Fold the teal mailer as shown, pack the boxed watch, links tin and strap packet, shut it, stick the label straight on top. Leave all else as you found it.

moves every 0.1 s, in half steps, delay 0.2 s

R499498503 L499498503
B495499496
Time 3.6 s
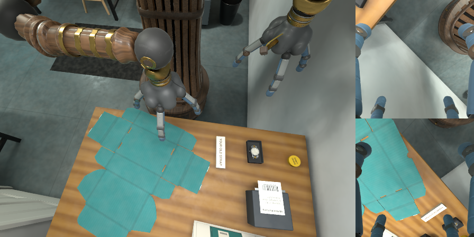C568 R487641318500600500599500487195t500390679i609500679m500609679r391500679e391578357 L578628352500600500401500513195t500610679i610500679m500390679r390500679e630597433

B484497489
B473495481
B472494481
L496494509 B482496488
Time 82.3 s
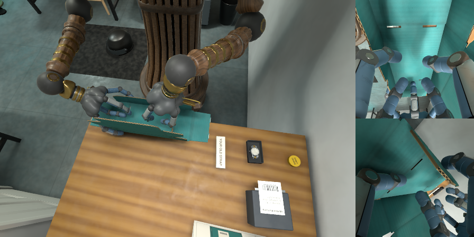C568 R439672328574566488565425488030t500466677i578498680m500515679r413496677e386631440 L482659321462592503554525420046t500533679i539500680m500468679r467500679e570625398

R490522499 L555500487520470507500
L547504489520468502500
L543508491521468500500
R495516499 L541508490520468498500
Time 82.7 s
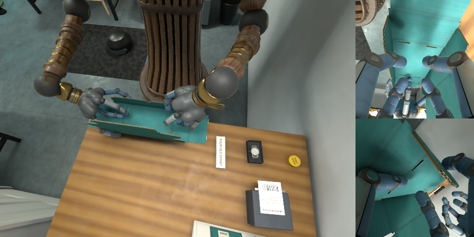C568 R437673327574566488565425488027t500468676i578500679m500515679r413498677e385631440 L495657318452587509563541434046t500533679i533500679m500468679r467500679e572626401

L541508490518468499500
L541508490518468499500
L539506491520468498500
L539506491520468498500
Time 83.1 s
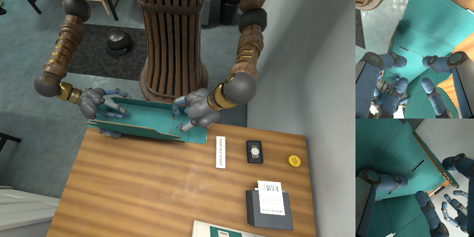C568 R437673327574566488565425488026t500469676i578501679m500515679r413498677e385631440 L504658316449586509576549458046t500533679i533500679m500468679r467500679e573627404

L534506494515474498500
L517504497507486500500
hold
R495516499
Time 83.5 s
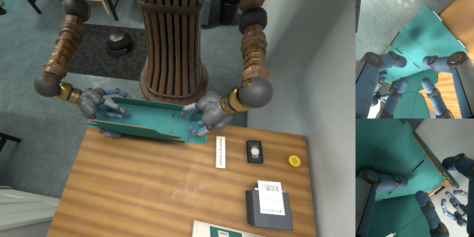C568 R437673327574566488565425488026t500469676i578501679m500515679r413498677e385631440 L513660314448585509583553484046t500533679i533500679m500468679r467500679e573627405

hold
hold
hold
L497500499
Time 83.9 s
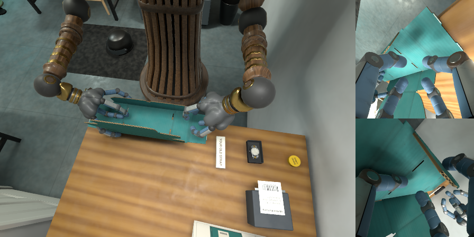C568 R437673327574566488565425488026t500469676i578501679m500515679r413498677e385631440 L513660314447584509583554486046t500533679i533500679m500468679r467500679e573627406

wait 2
Lt500502500i508500500m500498500r493500500
hold
Lt500501500i514500504r486500504
Li514500504r486500504
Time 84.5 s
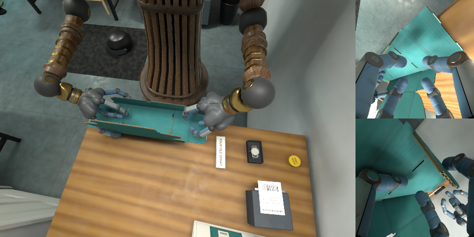C568 R437673327574566488565425488026t500469676i578501679m500515679r413498677e385631440 L513660314447584509583553485047t500534679i534500678m500467679r466500679e573627406

Li515500503r485500503
Li515500502r485500502
Li515500502r485500502
Li515500501r485500501
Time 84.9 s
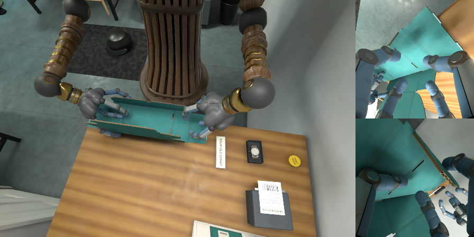C568 R437673327574566488565425488026t500469676i578501679m500515679r413498677e385631440 L513660314447584509583553485049t500535679i551500682m500466679r451500682e573627406

Li514500500r486500500
Li513500499r488500499
Li512500499r488500499
Li512500498r488500498
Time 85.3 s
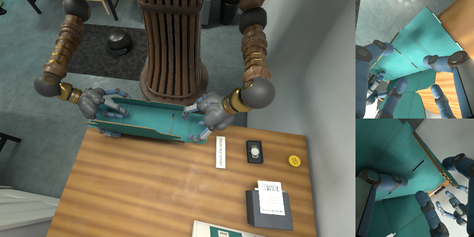C568 R437673327574566488565425488026t500469676i578501679m500515679r413498677e385631440 L513660314447584509583553485049t500535679i568500684m500466679r433500684e573627406

Rt500492503i506500500r513502501 Li511500498r489500498
Rt500488505i510500500r514504501 Li511500498r489500498
Rt500483506i512500499 Li511500497r489500497
Rt500475507i510500499 Li509500497r489500497
